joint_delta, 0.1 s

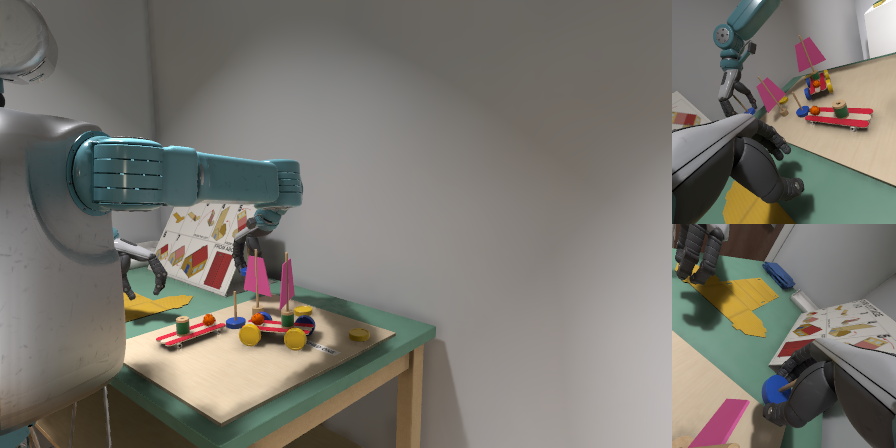R joints 92 27 -98 53 118 -49 -49, 649 -157 99, 0 -1 -100, 46 89 -1, 39, tips 15 18 124, 21 72 125, 4 72 125. L joints 60 36 -67 108 64 -51 10, 454 23 83, -11 -21 -97, -55 82 -12, 39, tips 15 -20 124, 21 -73 125, 4 -74 125. Torso joints 259. Base. Camera -543 -697 462, 95 24 -18, 25 -97 0

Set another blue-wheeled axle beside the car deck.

R592509394649425599773486t501519496i499487497m500493498 L500500500500500500500501t500500500i500500500m500500500 B500500500
